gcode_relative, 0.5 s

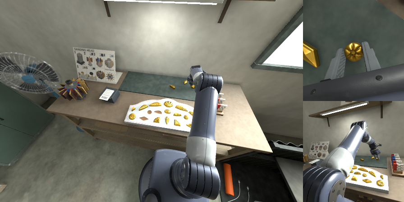R 768 -83 49, 29 -24 -93, -63 -78 0, 33. Base. Camera 16 168 707, 60 12 -79, 19 -98 0

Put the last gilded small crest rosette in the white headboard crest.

G91 G1 X-57.2 Y57.6 Z33.3 A0.5 B0.0 C-2.0 S30.1
